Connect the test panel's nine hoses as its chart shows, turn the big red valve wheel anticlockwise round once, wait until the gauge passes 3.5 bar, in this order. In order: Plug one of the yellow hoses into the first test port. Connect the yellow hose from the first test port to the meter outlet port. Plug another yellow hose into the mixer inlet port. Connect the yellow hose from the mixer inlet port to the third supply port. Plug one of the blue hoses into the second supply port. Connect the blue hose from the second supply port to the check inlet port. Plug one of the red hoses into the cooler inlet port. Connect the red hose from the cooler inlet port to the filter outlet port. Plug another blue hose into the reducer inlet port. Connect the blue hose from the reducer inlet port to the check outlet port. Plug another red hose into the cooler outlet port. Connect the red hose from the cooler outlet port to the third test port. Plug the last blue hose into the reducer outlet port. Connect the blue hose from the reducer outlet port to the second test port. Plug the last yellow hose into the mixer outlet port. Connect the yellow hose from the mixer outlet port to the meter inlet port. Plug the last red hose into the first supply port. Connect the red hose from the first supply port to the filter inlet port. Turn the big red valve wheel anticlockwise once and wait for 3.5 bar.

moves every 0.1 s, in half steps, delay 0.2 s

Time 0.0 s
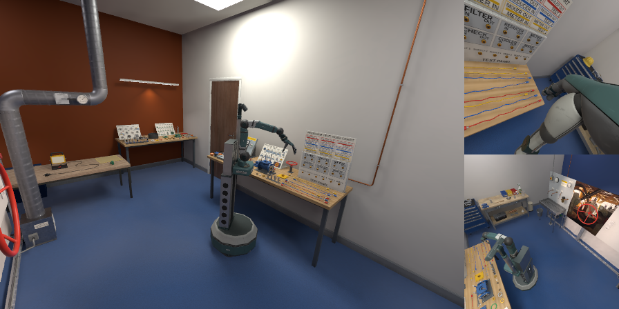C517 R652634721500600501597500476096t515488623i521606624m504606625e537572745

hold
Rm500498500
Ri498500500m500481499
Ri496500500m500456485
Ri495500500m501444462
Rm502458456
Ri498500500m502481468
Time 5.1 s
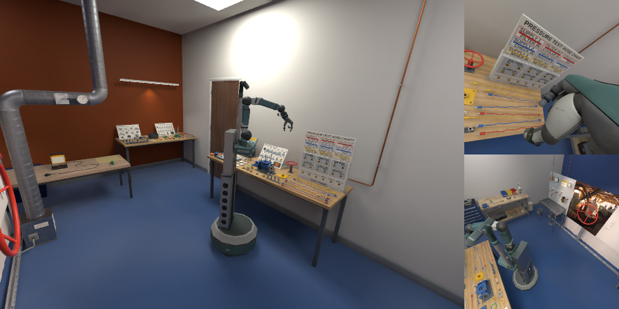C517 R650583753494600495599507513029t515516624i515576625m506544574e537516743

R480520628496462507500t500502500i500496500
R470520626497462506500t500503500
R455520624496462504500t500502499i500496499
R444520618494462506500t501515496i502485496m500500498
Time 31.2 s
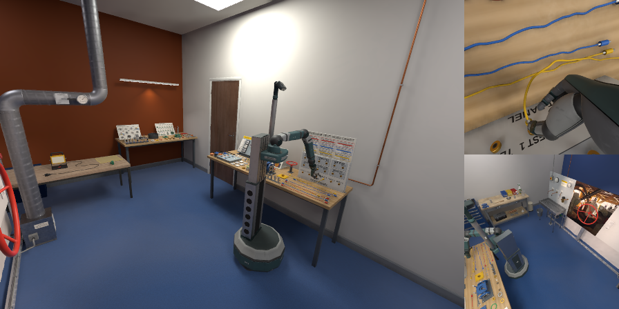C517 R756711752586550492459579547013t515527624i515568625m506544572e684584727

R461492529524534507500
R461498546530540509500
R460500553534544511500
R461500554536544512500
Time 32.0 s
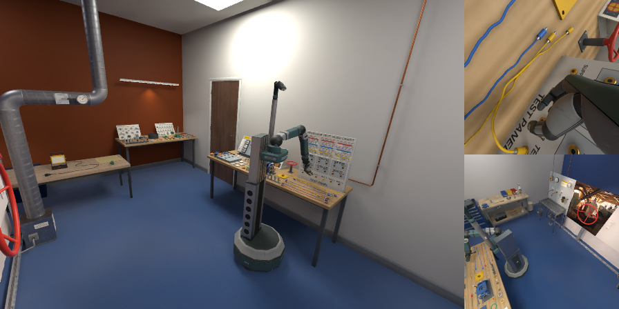C517 R738709767566569472490545589013t515527624i515567625m506543574e677578737

R461500552536542518500
R461500552536542518500
R461500549536542518500
R460500547536542521500
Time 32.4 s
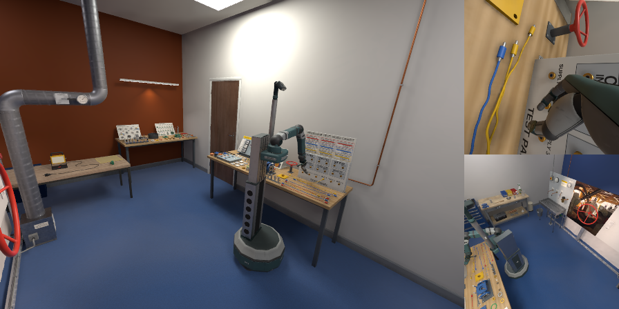C517 R730710777550582474513523596013t515527624i515567625m506543574e674577740

R460500547536542521500
R463500547536540521500
R464502546536540521500
R461502546536538523500
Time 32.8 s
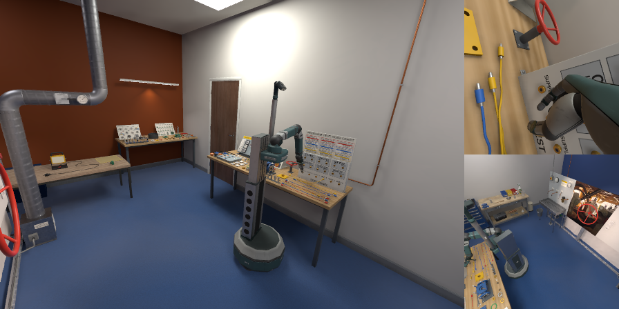C517 R721710788530594485542502591013t515527624i515567625m506543574e671577745

R461502546536538523500
R461502546536538526500
R461502543536538526500
R461504543536536526500
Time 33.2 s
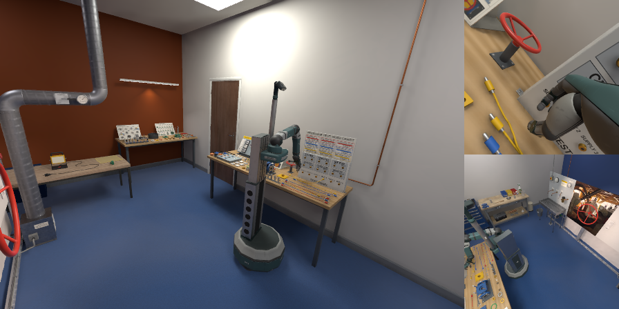C517 R712711798510599505567489573013t515527624i515567625m506543574e668579749

R461504543536536529500
R461504543536536529500
R461506543536534529500
R463510542533532529500
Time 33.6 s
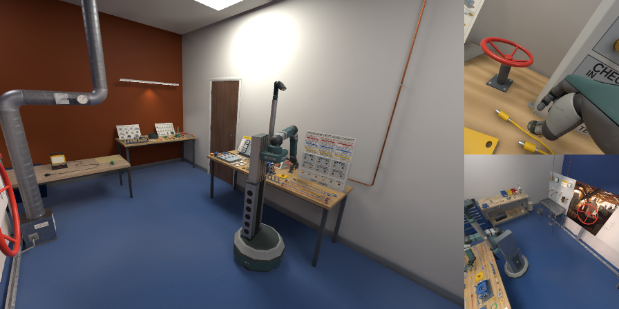C517 R703711809494595531587489549013t515527624i515567625m506544574e664582753

R467518537532528528500
R476538524522518518500
R487552513510510510500
R496546504504504504500
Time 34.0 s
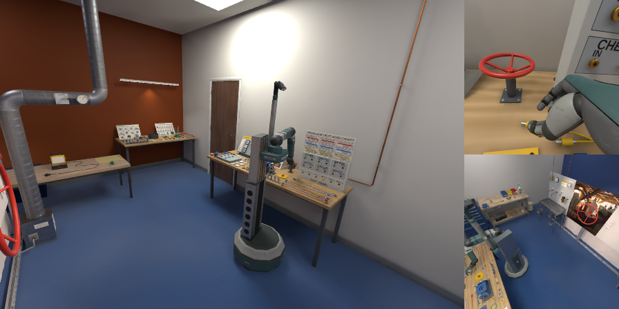C517 R695714818485582555596500527013t515527624i515567625m506543574e661587758

R497532500
R499516499
hold
hold
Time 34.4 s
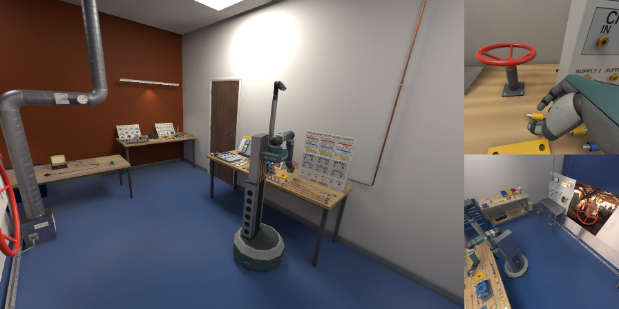C517 R694723819484580557597502524013t515527624i515567625m506544574e660598759

hold
R507506501
R514516505500502500500
R520524508
R523528508500502500500
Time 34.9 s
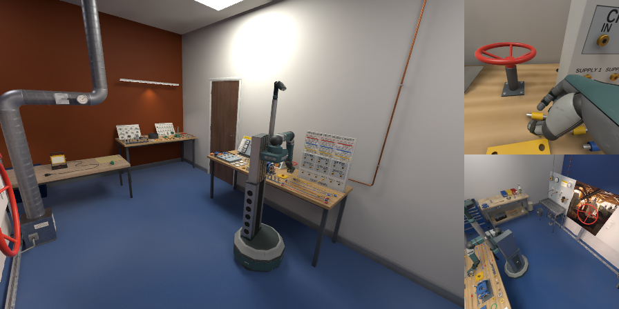C517 R695724819484580557597502524013t515527624i515567625m506544574e660599759

R526532508500502500500
R523534508500502500500
R517530505501502499500
R510526501
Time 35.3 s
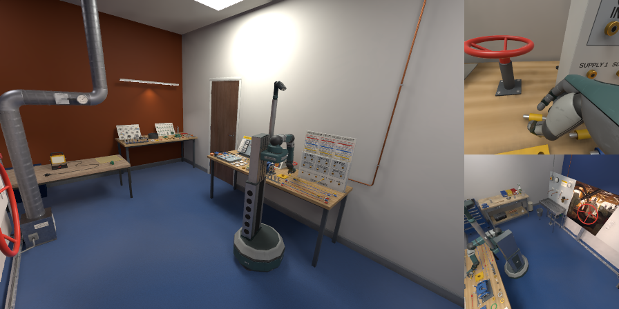C517 R699730821485580557597502523013t515527624i515567625m506544574e661606758

R506520500
R501514499
hold
R501502499
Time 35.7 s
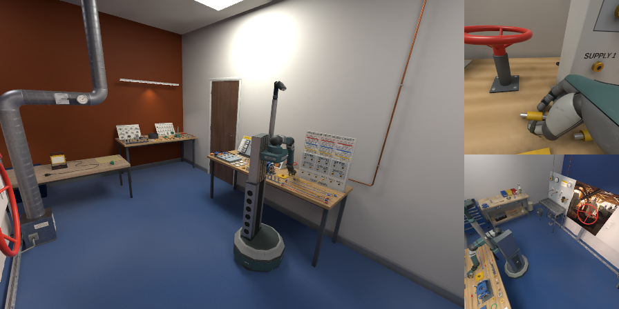C517 R702736822486580558598502522013t515527624i515567625m506544574e661614757

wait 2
Rt500503500i500497500
R501500499t501509498i501491498m500500497
Rt501516496i502484496
Rt501518494i502483494m500500497
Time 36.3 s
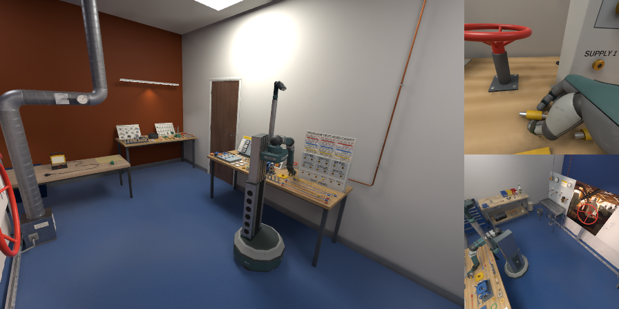C517 R702737822486580558598501522011t516529624i516565625m506544574e661615757

Rt500512496i501489496m500500497
Rt500506499i500495499m500500497
R500498500t500503499i501497499m500500497
Rt500504499m500500497
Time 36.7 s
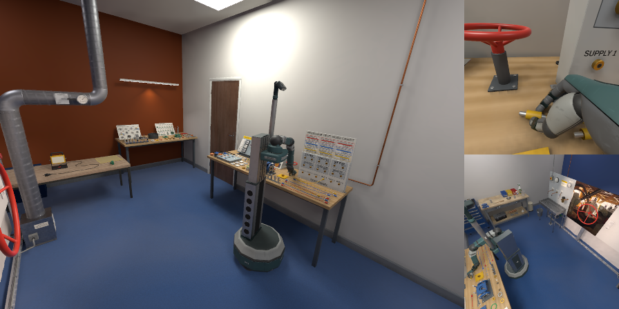C517 R702737822486580558598501522002t516534623i516559624m507544571e661615757

R500496500t500506499i501494499m500500497
R500490500m500500497
R500478500m500500497
R500470500t501507498i501493498m500500497
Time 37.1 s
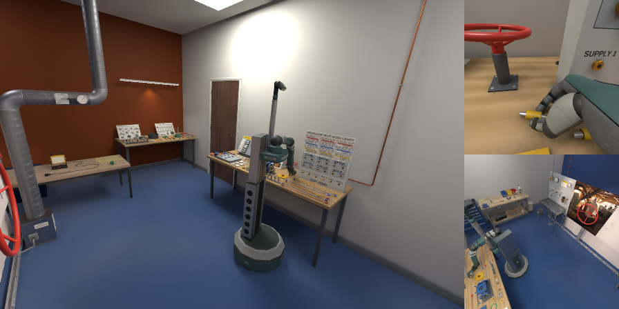C517 R702737822486580558598501522004t515533623i516560624m507544567e661614757

R500464500m500501498
R500464500
R499476501
hold
